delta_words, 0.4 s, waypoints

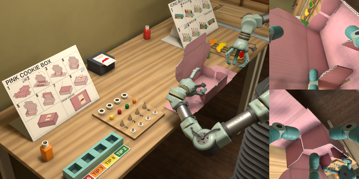R 559 1035 1652, -26 90 -35, -22 -41 -88, 51, tips 0 -33 135, 29 17 135, -29 17 135. L 322 1020 1475, 53 19 83, 68 49 -55, 105, tips 0 61 146, 52 -30 147, -52 -31 147. Base. Camera 1123, 1 59 81, 100 -1 0

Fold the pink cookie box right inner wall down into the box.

R right 24 down 41 away 27 tipnear 5 cw 33 tipright 5 close 33t500516491i479488488m520488488 L left 1 down 19 away 2 tipnear 1 tipright 1 open 22t500505500i500499500m467506490 B500500500
